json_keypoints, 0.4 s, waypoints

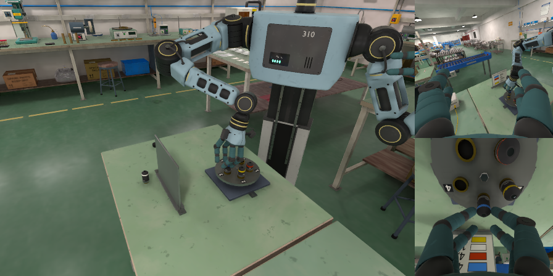R 349 -120 98, 27 -16 -95, 51 86 0, 23, tips 19 -20 131, 19 19 131, -19 19 131, -19 -19 131. L 309 290 476, 49 -87 -7, -87 -47 -16, 112, tips 19 66 131, 19 -66 131, -19 -66 131, -19 66 131. Base. Camera 975 134 596, -76 -40 -51, -47 88 2
{"right": {"points": [316.8, -101.7, 211.9, 338.0, -138.7, 97.7, 360.0, -102.0, 97.9], "thumb": [18.5, -19.7, 130.8], "index": [18.6, 19.2, 130.8], "middle": [-18.6, 19.3, 130.6], "ring": [-18.6, -19.1, 130.7]}, "left": {"points": [250.5, 394.4, 484.5, 252.2, 258.8, 465.7, 366.3, 321.4, 486.5], "thumb": [18.6, 66.1, 131.0], "index": [18.6, -66.2, 131.0], "middle": [-18.6, -66.2, 131.0], "ring": [-18.6, 66.1, 131.0]}, "base": [0.0, 0.0, 0.000]}

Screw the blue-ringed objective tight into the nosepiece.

{"right": {"points": [331.6, -91.0, 211.4, 317.9, -130.5, 97.1, 357.2, -124.6, 97.3], "thumb": [18.5, -17.6, 131.0], "index": [18.6, 15.7, 130.2], "middle": [-18.6, 16.6, 130.6], "ring": [-18.6, -16.4, 130.7]}, "left": {"points": [250.5, 394.4, 484.5, 252.3, 258.8, 465.6, 366.3, 321.4, 486.6]}, "base": [-0.1, 0.1, 0.000]}
